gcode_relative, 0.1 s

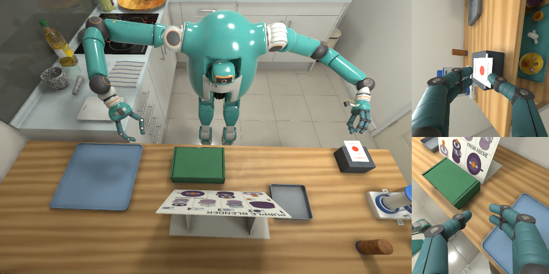R 469 -362 219, 46 47 -75, 71 -70 0, 30, tips 0 -24 145, 12 23 147, -12 23 146. L 346 655 122, 86 -25 -44, -46 0 -89, 26, tips 0 22 146, 12 -21 147, -12 -22 147. Base. Camera 889 -41 882, -53 -3 -85, -4 100 -1

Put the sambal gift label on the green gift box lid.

T1 G91 G1 X0.0 Y0.0 Z0.0 A0.0 B0.0 C0.0 S29.8
T2 G91 G1 X1.0 Y0.3 Z-4.6 A-0.1 B-1.7 C0.0 S26.2
